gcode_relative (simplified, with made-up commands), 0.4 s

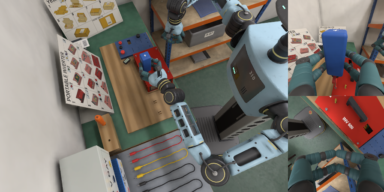R 342 -321 183, 0 0 -100, 86 -50 0, 0, tips 19 -7 108, 19 7 109, -19 7 109, -19 -6 109. L 502 -154 230, 44 -89 -13, -89 -45 0, 36, tips 19 26 130, 19 -26 130, -19 -27 131, -19 25 130. Base. Camera 519 333 896, 1 -44 -90, -99 10 -6

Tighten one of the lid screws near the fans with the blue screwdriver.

T1 G91 G1 X0.4 Y0.1 Z-0.1
T2 G91 G1 X0.4 Y-0.6 Z-0.8 A0.0 B0.0 C0.0 S20.8
